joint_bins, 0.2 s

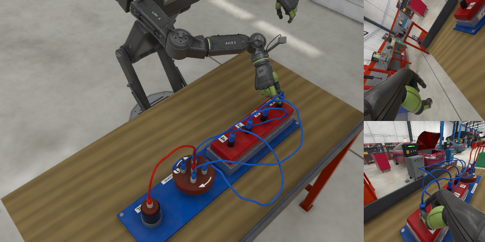R joints 70 2 -83 62 12 -82 142, 679 -2 147, 63 25 -74, 46 -89 9, 0, tips 20 47 120, 16 74 126, 7 45 63, -10 43 56, -22 42 51. L joints 88 73 -85 130 51 -86 50, 431 334 227, 0 33 -94, -100 1 0, 16, tips 15 -25 124, 15 -69 125, 7 -43 74, -10 -40 66, -21 -39 60. Torso joints 446. Base. Camera 1077 -858 1004, -49 44 -76, 67 75 0

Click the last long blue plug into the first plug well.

128 128 128 128 128 128 128 0 128 128 128 128 128 128 128 128 128 128 128 128 128 128 128 128 128 128 128 128 128 128 44 128 128 128 128 128 128 128 128 128 128 128 128 128 128 128 128 128 128 128
